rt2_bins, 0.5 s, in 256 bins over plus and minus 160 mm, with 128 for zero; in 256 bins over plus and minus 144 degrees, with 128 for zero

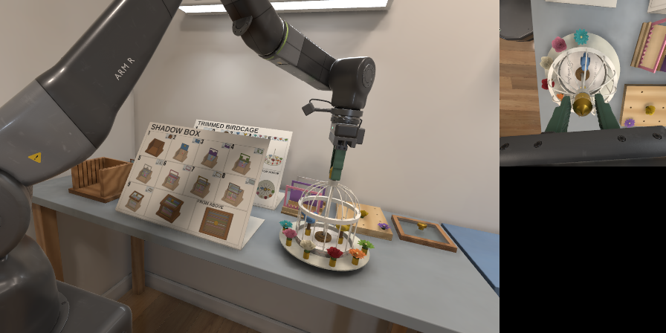R 533 -407 1012, 0 0 -100, 100 7 0, 35. Base. Camera -93 -362 1162, 93 26 -25, 29 -95 9

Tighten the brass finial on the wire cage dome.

0 128 128 128 128 128 185 174 128 128 128
